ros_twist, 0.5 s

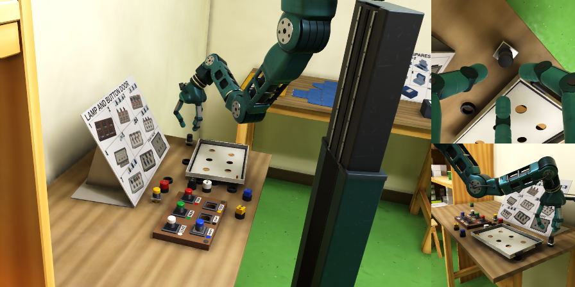R 327 -425 89, 0 0 -100, -100 3 0, 41, tips 0 -28 152, 25 14 153, -25 14 153. Base. Camera 363 1057 696, -8 -91 -42, -99 5 9

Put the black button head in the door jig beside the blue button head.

twist: {linear: {x: 0.001, y: -0.015, z: -0.011}, angular: {x: 0.00, y: 0.01, z: -0.02}}
gripper: {position: 0.041}
thumb: {thumb_x: 0.000, thumb_y: 0.000, thumb_z: 0.000}
index: {index_x: 0.000, index_y: 0.000, index_z: 0.000}
middle: {middle_x: 0.000, middle_y: 0.000, middle_z: 0.000}
cmd_vel: {linear: {x: 0.000, y: 0.000}, angular: {z: 0.000}}
